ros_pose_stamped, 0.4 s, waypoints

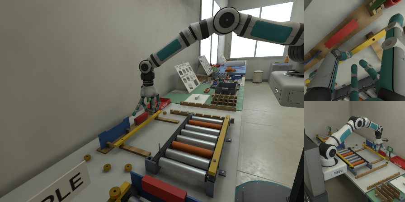R 735 183 94, 0 1 -100, -100 1 0, 28, tips 0 -22 147, 109 -36 132, 13 18 147, -13 18 146, -111 -36 131. Base. Camera 294 873 421, 50 -81 -31, -86 -50 -8
pose: {position: {x: 0.7351, y: 0.1826, z: 0.0940}, orientation: {x: -0.703, y: 0.711, z: 0.003, w: 0.001}}
gripper: {position: 0.0280}
thumb: {thumb_x: 0.0000, thumb_y: -0.0220, thumb_z: 0.1469}
index: {index_x: 0.1093, index_y: -0.0356, index_z: 0.1324}
middle: {middle_x: 0.0129, middle_y: 0.0178, middle_z: 0.1468}
ring: {ring_x: -0.0131, ring_y: 0.0176, ring_z: 0.1461}
little: {little_x: -0.1114, little_y: -0.0362, little_z: 0.1306}
base: {forward: 0.0000, left: 0.0000, turn_left: 0.000}

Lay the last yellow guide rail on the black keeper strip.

pose: {position: {x: 0.7376, y: 0.2576, z: 0.0675}, orientation: {x: -0.703, y: 0.711, z: -0.001, w: 0.001}}
gripper: {position: 0.0275}
index: {index_x: 0.1128, index_y: -0.0367, index_z: 0.1288}
middle: {middle_x: 0.0127, middle_y: 0.0178, middle_z: 0.1468}
ring: {ring_x: -0.0137, ring_y: 0.0173, ring_z: 0.1465}
little: {little_x: -0.1135, little_y: -0.0369, little_z: 0.1284}
base: {forward: -0.0001, left: -0.0001, turn_left: 0.000}
